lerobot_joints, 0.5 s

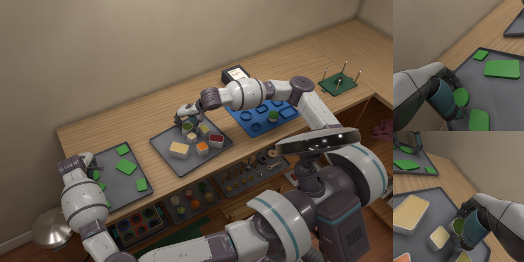R joints 122 24 -79 103 61 -75 49, 767 114 45, 0 -1 -100, 87 50 -1, 44, tips 22 25 153, 34 89 155, 8 91 154. L joints 124 77 -84 83 99 -58 -17, 783 606 24, 0 0 -100, -94 34 0, 54, tips 21 -20 153, 34 -95 154, 9 -94 154. Torso joints 275. Base. Camera -148 640 1248, 55 -35 -76, -55 -84 -1
{"right_j1.pos": 122.2, "right_j2.pos": 24.5, "right_j3.pos": -79.4, "right_j4.pos": 102.6, "right_j5.pos": 60.7, "right_j6.pos": -74.9, "right_j7.pos": 49.2, "right_grip.pos": 37, "right_thumb_x.pos": 21.8, "right_thumb_y.pos": 25.2, "right_thumb_z.pos": 153.3, "right_index_x.pos": 34.1, "right_index_y.pos": 89.2, "right_index_z.pos": 154.7, "right_middle_x.pos": 8.5, "right_middle_y.pos": 90.9, "right_middle_z.pos": 154.3, "left_j1.pos": 123.8, "left_j2.pos": 77.3, "left_j3.pos": -84.0, "left_j4.pos": 82.8, "left_j5.pos": 99.2, "left_j6.pos": -57.8, "left_j7.pos": -17.4, "left_grip.pos": 45, "left_thumb_x.pos": 21.1, "left_thumb_y.pos": -19.8, "left_thumb_z.pos": 153.1, "left_index_x.pos": 33.9, "left_index_y.pos": -94.7, "left_index_z.pos": 154.3, "left_middle_x.pos": 9.0, "left_middle_y.pos": -93.6, "left_middle_z.pos": 154.3, "t1.pos": 275.1, "forward.pos": 0.0, "left.pos": 0.0, "turn_left.pos": 0.0}

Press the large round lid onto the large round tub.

{"right_j1.pos": 123.5, "right_j2.pos": 24.3, "right_j3.pos": -78.1, "right_j4.pos": 102.3, "right_j5.pos": 62.3, "right_j6.pos": -76.3, "right_j7.pos": 48.6, "right_grip.pos": 25, "right_thumb_x.pos": 24.8, "right_thumb_y.pos": 61.1, "right_thumb_z.pos": 143.4, "right_index_x.pos": 31.8, "right_index_y.pos": 69.8, "right_index_z.pos": 149.8, "right_middle_x.pos": 7.7, "right_middle_y.pos": 72.4, "right_middle_z.pos": 148.6, "left_j1.pos": 125.2, "left_j2.pos": 77.2, "left_j3.pos": -82.5, "left_j4.pos": 82.9, "left_j5.pos": 98.7, "left_j6.pos": -60.5, "left_j7.pos": -16.5, "left_grip.pos": 33, "left_thumb_x.pos": 21.1, "left_thumb_y.pos": -24.7, "left_thumb_z.pos": 153.1, "left_index_x.pos": 33.8, "left_index_y.pos": -93.4, "left_index_z.pos": 154.2, "left_middle_x.pos": 8.9, "left_middle_y.pos": -91.2, "left_middle_z.pos": 153.8, "t1.pos": 275.1, "forward.pos": 0.0, "left.pos": -0.1, "turn_left.pos": 0.0}
